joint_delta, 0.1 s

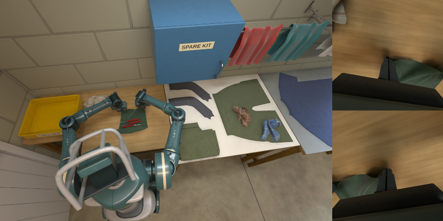R joints 90 22 -97 76 -96 77 -126, 571 -99 33, 16 0 -99, 1 -100 0, 2. L joints 86 20 -92 77 79 -82 59, 557 77 31, 16 1 -99, 1 -100 -1, 1. Torso joints 323. Base. Camera -56 -201 1080, 49 -6 -87, -9 -100 2

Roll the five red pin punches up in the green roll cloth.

R497504498482483479483500 L497478501466481518492499
